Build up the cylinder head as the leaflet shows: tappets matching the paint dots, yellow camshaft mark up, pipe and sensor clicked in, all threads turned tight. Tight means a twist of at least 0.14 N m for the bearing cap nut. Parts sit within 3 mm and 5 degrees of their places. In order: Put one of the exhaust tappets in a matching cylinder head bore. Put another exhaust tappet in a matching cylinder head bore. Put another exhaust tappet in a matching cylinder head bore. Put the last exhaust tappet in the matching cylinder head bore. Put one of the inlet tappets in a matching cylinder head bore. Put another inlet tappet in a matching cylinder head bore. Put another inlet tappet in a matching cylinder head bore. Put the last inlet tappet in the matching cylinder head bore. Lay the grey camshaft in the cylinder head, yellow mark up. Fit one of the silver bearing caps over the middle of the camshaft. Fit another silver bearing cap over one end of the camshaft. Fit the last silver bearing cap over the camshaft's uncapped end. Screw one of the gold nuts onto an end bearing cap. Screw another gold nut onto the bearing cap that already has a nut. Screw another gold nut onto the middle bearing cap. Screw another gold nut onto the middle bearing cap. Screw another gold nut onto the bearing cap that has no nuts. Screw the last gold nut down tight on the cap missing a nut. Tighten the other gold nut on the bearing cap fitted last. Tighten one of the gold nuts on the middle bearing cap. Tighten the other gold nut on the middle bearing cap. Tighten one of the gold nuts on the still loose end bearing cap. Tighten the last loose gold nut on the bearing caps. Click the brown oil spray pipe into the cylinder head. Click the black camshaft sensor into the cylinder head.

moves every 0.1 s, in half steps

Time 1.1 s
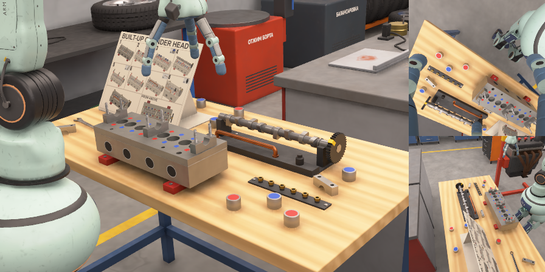C522 R491567509500600500422500563142t500418647i571541647m429541647e410492538

hold
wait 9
B505499496
B518496486
B531492475
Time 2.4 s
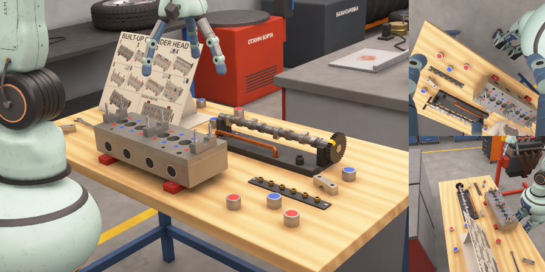C522 R492567508500600500423500564142t500418647i571541647m429541647e412492540

B536490472
B530492477
B516496488
hold
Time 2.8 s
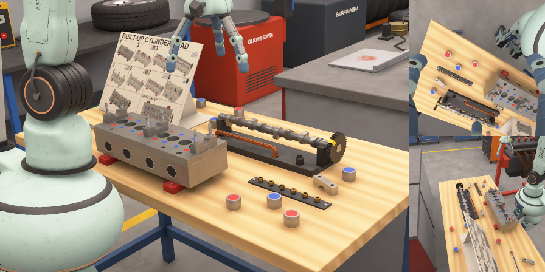C522 R503568512499600500428500569142t500418647i571541647m429541647e423492547

hold
hold
hold
hold
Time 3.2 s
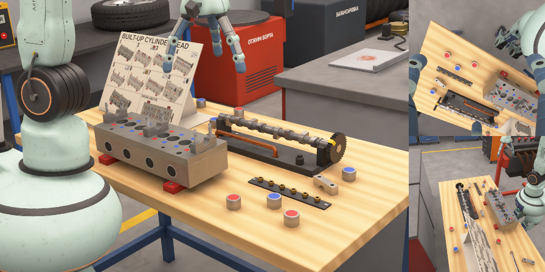C522 R501567511499600500428500569142t500418647i571541647m429541647e423492547

hold
hold
hold
hold
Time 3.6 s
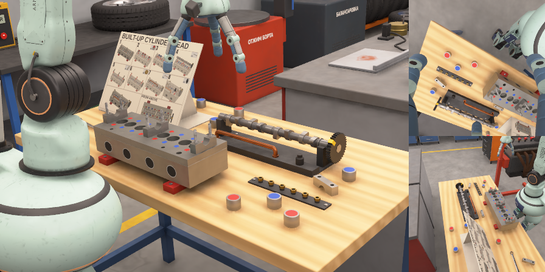C522 R501567511499600500428500569142t500418647i571541647m429541647e423492547

R509502501t500509500i492495500m508495500
R517512500t500512500i490494500m510494500
R530542500t500511500i491495500m509495500
R541574502t500508499i491495499m509495499
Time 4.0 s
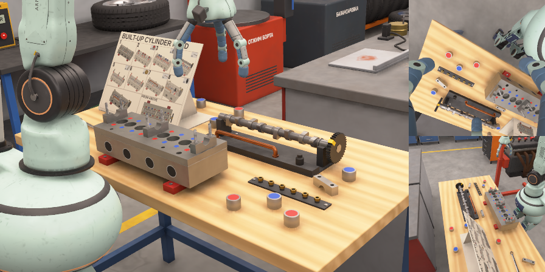C522 R505572511499600500427500569124t500430647i561535647m439535647e427492545

R546592503t500506500i491495500m509495500
R548598502t500505500i491495500m509495500
R548600502t500506500i490494500m510494500
R549600501t500507500i490494500m510494500
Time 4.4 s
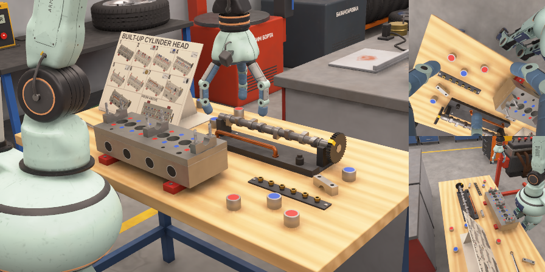C522 R515593512499600500427499569102t500437647i550529647m450529647e441495541

R550600503t500508500i490494500m510494500
R550600503t500508500i490494500m510494500
R550600503t500508500i490494500m510494500
R549600501t500508500i489494500m511494500
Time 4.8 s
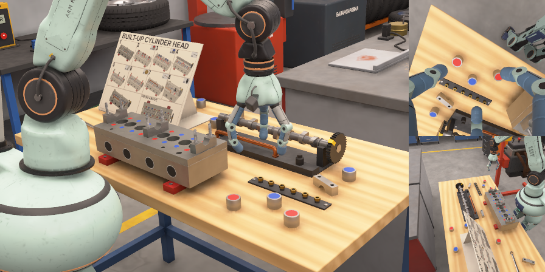C522 R526615512499600500427499569077t500448647i538521647m462521647e460502536

R548600502t500509500i491495500m506497500
R550600503t500512500i495497500m505497500
R546592503t500512500i497498500m504498500
R541584502t500503499i494497498m506497498
